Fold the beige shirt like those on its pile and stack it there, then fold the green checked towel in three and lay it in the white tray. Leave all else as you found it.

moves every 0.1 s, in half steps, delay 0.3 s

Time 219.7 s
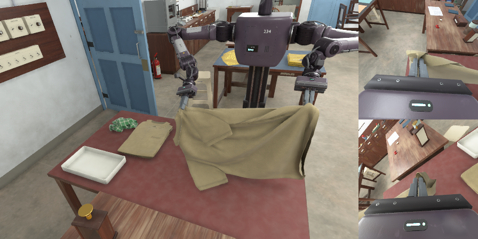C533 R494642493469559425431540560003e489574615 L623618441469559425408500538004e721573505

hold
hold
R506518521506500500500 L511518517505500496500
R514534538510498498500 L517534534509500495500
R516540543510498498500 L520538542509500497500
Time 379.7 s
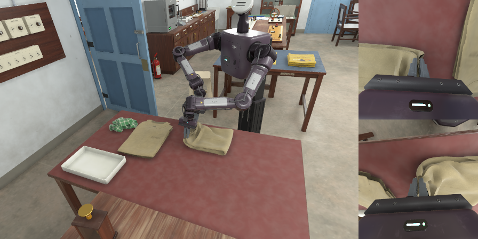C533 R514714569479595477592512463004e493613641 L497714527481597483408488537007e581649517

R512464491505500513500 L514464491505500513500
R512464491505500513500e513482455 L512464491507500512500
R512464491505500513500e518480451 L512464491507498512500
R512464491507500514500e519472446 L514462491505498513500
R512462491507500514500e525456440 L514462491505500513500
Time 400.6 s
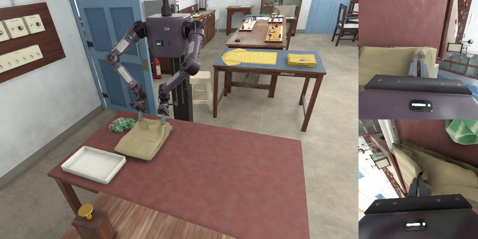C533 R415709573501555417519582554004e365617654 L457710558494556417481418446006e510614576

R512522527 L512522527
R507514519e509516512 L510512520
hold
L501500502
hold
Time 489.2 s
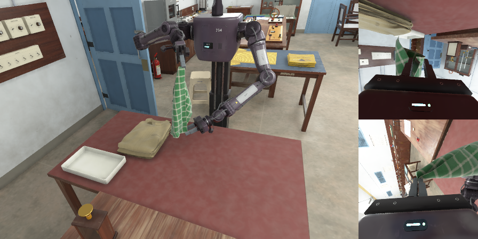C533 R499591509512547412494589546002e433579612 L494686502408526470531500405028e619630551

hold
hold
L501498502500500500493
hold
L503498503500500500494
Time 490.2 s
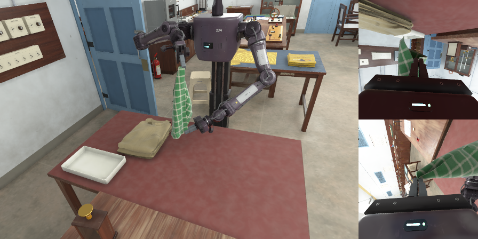C533 R499591509512547412494589546002e433579612 L494686502408526471531500405003e620630551

hold
hold
hold
hold
hold
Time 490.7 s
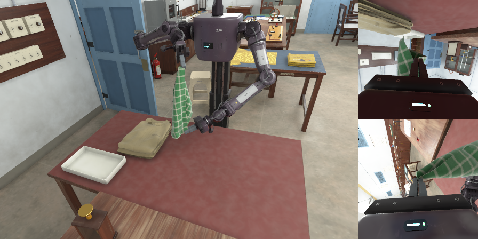C533 R499591509512547412494589546002e433579612 L494686502408526470531500405002e619630551

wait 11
B500502500
B501511500
B502523500
B504535500
B505544501
B505552501
B505556501
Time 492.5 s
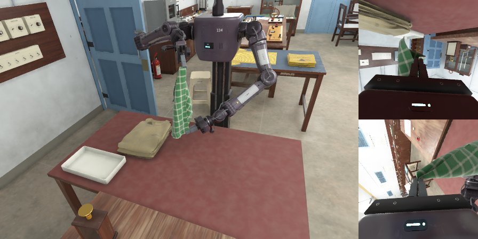C533 R503591506512546412495589546002e441579607 L499686500408526470531499405002e628630546

B505556500
R496498508500500500500 L496496506500500500500 B505553500
B505547500
B504539500
B503529501
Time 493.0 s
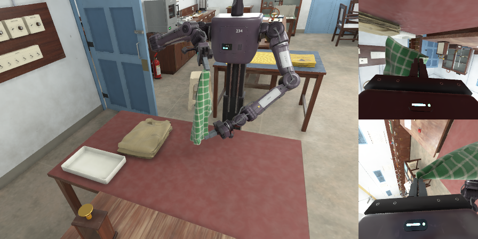C533 R533591491512547412494588546002e468579593 L527686485408526470531500405002e654630532

B502518501
hold
hold
hold
hold
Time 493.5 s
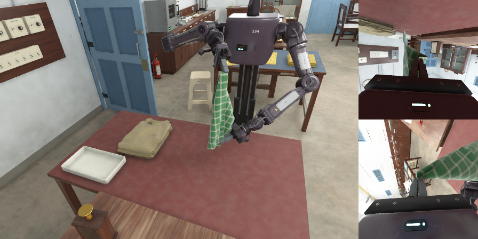C533 R548591483512547413493588547002e480579587 L543686476408526470531500405002e667630526

hold
hold
hold
hold
hold
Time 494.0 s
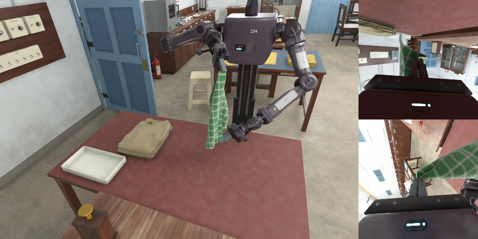C533 R546591484512547412494588546002e480579587 L541686477408526470531500405002e666630526

hold
R493500505501500504500 L503494501497500497500
R489504504502498506500 L506492498495500493500
R485506506503498508500 L508492497495500491500
R484506508502498510500 L508494497495500491500
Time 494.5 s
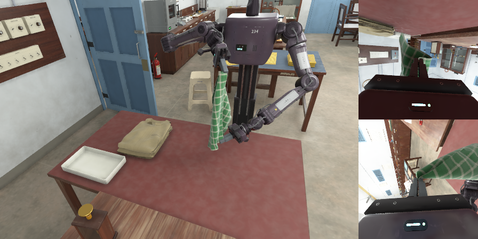C533 R546591484512547412493588546002e480579587 L541685477408526470531499405002e667630526

R482504509502496510500 L508494497494500489500
R479506508503496509500 L508494497492500490500
R477506508503498509500 L509494495492500490500
R476506509502498512500 L511494494491500488500
R475508507503496514500 L512492493491500486500
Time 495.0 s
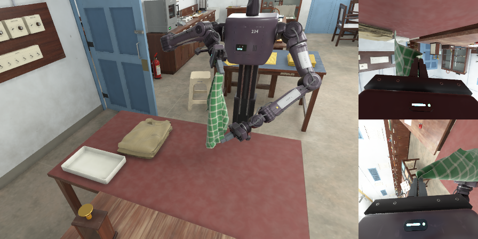C533 R541593485510550414485586548002e478579591 L543684476411532468531492405002e669628524

R473508508505496513500 L514492493491500486500
R474508510505496513500 L516490492491500486500
R472508510503496514500 L518490491491500486500
R470510511503496514500 L520486490490500485500
R467510510506496515500 L524484489490500485500
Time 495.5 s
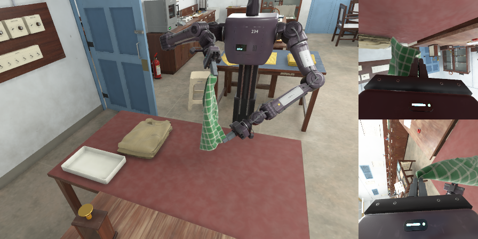C533 R534596486507554416473582550002e477578595 L546682473415540465529480406002e672624521

R467510510506496515500 L524482489490502485500
R467510510504496516500 L526478488490500485500
R467510510504496516500 L527474488489500483500
R468510512504494518500 L529470487487500483500
R466510512504494518500 L529466487487500483500
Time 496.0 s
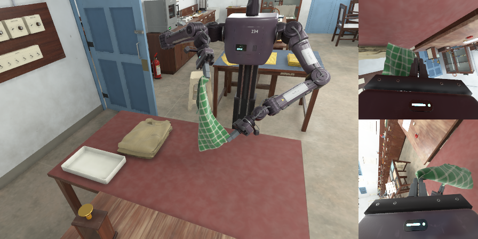C533 R524599489503558418460575552002e475577601 L552678470422549462525467409002e676619518

R466512511504496518500 L530462489489500483500e513468483
R463512509504496518500 L528458490489500483500
R464512511504496518500 L526454490487500483500
R464510511504496518500 L524450489487500483500
R466510511506494517500 L523448492489500481500
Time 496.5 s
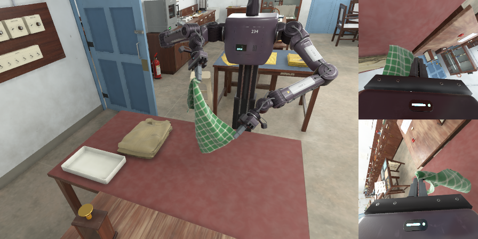C533 R514602491497561421446566553002e475577606 L560669466430557456518454413002e682611515

R466512511506494515500 L519444495489500481500
R464512511504496516500 L517442494487500483500
R464510511504496518500 L511442496489500483500
R466510512504496518500 L508442499489500483500
R467510510504496516500 L503444501489502483500e475476477
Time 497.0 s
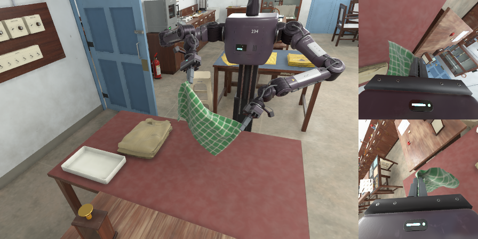C533 R504606493491564424434553552002e474577611 L565655464441562449509442419002e684604512

R467512510504494516500 L501446502490500485500
R467510510504494516500 L497448503490500485500
R467508510504496516500 L495452504490500485500
R470508511504496516500 L493454505490500485500
R472510510505496513500 L493456505490500485500
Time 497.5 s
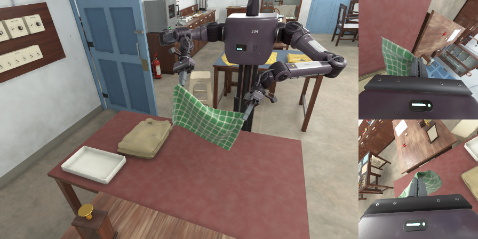C533 R494610495485565426424540551002e474577615 L566640463450565443499434425002e678599506

R474508510505496513500 L491458505490500485500
R475508507503496514500 L489462506491500486500
R475508507503498514500 L489464506491498488500
R477506508502498512500 L489466506491498488500e450464485
R479506508502496512500 L491470505491500488500e457450486
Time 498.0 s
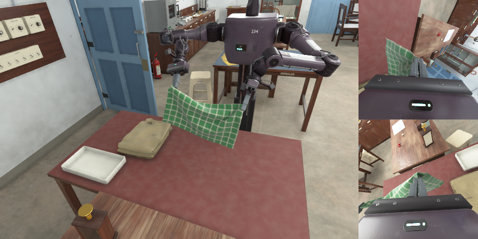C533 R485613498479565427417527549002e474577618 L563628464460566437488428432002e665595502

R480506510504496511500 L491474505493500488500e461450487
R484504508503498509500 L492476507494500489500e464450490
R485504506501498508500 L495478504495500491500e472446493
R485504506501498508500 L497480503495500491500e476444494
R487502505503498508500 L500482504495500493500e480448499
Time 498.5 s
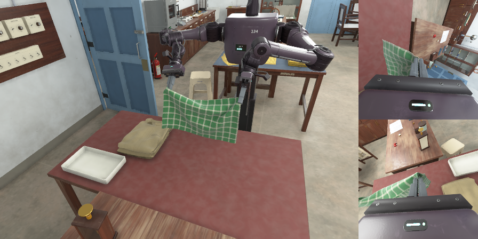C533 R478615499474565429413516547002e474577621 L560620465467565431481424437002e654582498

L503490503e490468497
Re498496494 L503496501499500498500
hold
hold
R503500503
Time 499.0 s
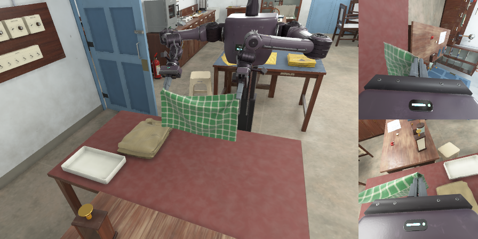C533 R474616500471565429412511546002e474576622 L559616466471564429476423440002e650571498

hold
L506498504
hold
L506498504
hold
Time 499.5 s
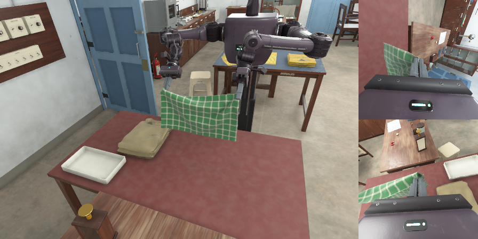C533 R474616500471565429412511546002e474576622 L559616465472564429476423440002e650571498

hold
hold
hold
hold
hold
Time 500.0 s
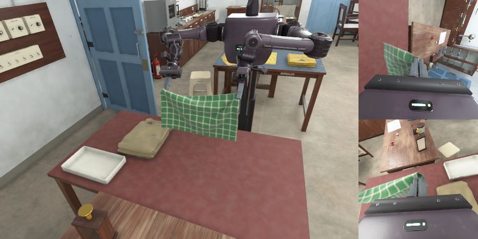C533 R474616500471565429412511546002e474576622 L559616466472564429476423440002e650571498

hold
hold
R503500501 L504502500
R503508501e500512494 L504510500e500516500
R503520503e500526494 L503520503e499528498
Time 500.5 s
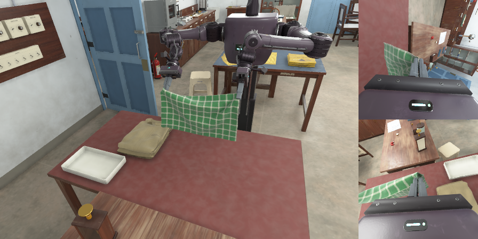C533 R474616500471565429412511546002e474576622 L559616466472564429476423440002e650571498

R503532503e500534494 L503532503e500534500
R503542501e500538494 L503542501e500540500
R503546501e500542494 L503546501e500546500
R504542500e498546494 L503544501e500546500
R505532502e500540494 L505532502e500538500
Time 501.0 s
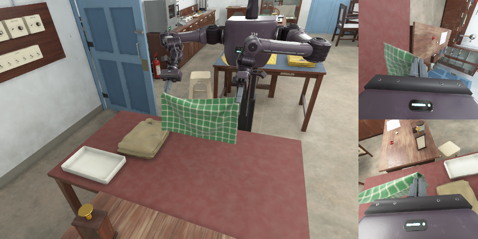C533 R474624500471565429412511546002e474582622 L559624466471564429476423440002e650579498

R503532503e500534494 L505530502e500534500
R503534503e498540494 L503536503e500540500
R503530501e500538494 L503532501e497538499
R503530501e499534492 L503530501e500532500
R503534501e498536494 L503534503e500536500
